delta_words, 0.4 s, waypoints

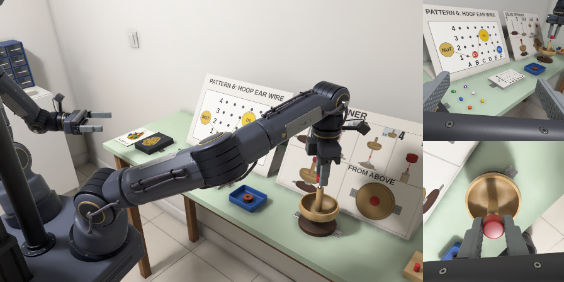R 255 536 783, 0 100 1, -1 1 -100, 26. L -413 494 1142, 100 7 1, 1 -2 -100, 110. Camera 696, -3 46 89, 100 7 0

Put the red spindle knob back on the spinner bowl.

R down 5 away 2 tipnear 1 close 26 L right 0 tipaway 0
